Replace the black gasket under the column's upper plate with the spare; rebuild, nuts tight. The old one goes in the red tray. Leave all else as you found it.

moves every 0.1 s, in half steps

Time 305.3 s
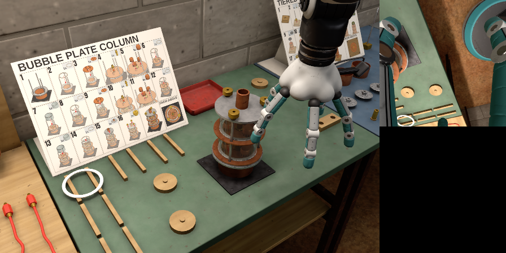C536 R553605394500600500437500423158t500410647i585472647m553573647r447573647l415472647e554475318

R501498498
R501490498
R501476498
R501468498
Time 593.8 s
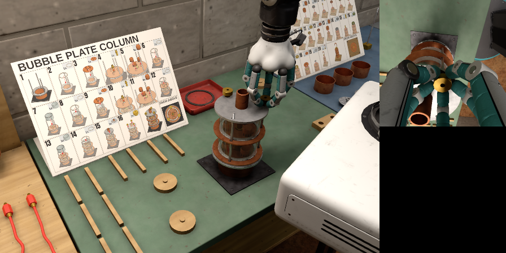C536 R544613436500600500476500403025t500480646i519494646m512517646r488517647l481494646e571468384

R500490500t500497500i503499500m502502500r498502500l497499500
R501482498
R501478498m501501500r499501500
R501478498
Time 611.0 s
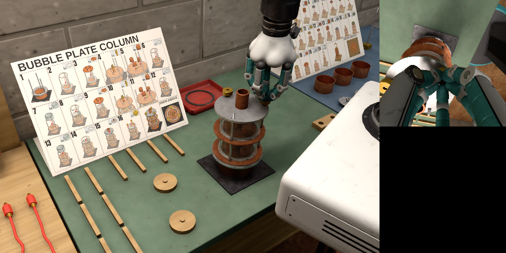C536 R544610436499600500484500401009t500487647i512495646m507510646r492510646l487496647e572467381

R502510501500608500500i501501500
R502510501500608500500
R502510501500606500500i501501501
R503510499500606500500r500500501
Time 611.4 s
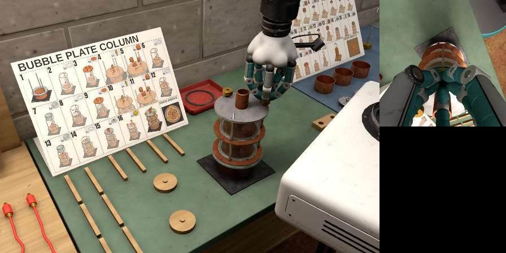C536 R544610436500600501419500442010t500487647i512495646m508510646r493510646l487496647e572467381

R503510499500608500500m500501501
R501510498497608501500
R501510498497608501500i501502501
R503510499498608499500
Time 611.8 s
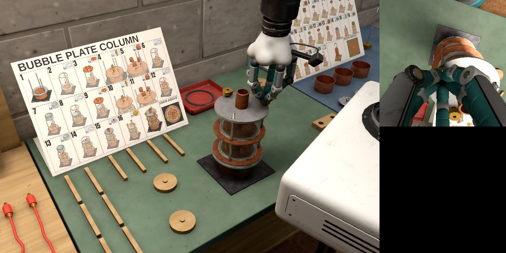C536 R544610436499600500402499517009t500487647i512495646m508510646r493510647l487496647e572467381

R503510499500606500500
R501510498500606500500
R501510498498608499500r500501500
R501510498497608501500i502503501
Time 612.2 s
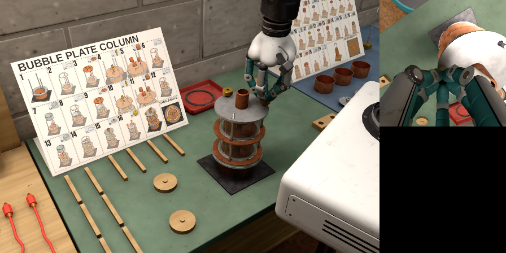C536 R544610436500600501443499582010t500487647i511495647m507510647r492510647l487496647e572467381

R501510498499608502500
R501510498500608500500l501500499
R500510500498608499500i503503501l502500499
R500510500497608501500
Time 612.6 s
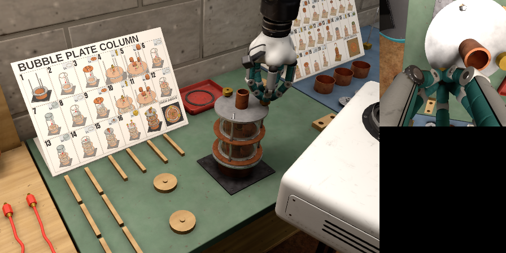C536 R544610436500600501519499598010t500487647i511496646m507510646r492511646l486496647e572467381

R501510498499606502500
R501510498500606500500i504503501l503500499
R500510500498608499500
R500510500497608501500r500500501
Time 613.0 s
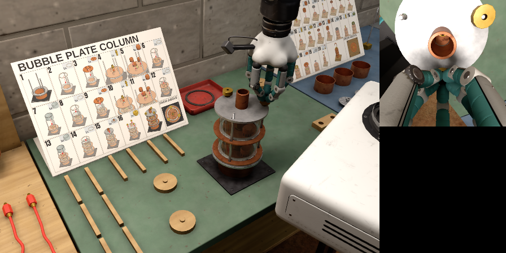C536 R544611436500600501583499556010t500487647i512497646m507510646r492511646l487496647e572467381

R500510500499608502500
R500510500499608502500l503500498
R500510500499608502500r500500501
R500510500500608500500l503501498
